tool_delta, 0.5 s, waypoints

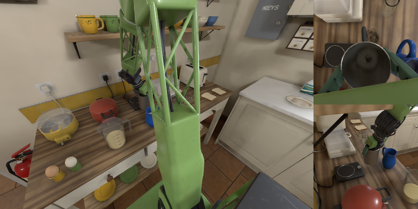R -75 456 672, 27 91 32, 77 0 -64, 90. Camera 591, 0 61 79, 100 0 0

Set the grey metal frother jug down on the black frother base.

R533367510518501461486
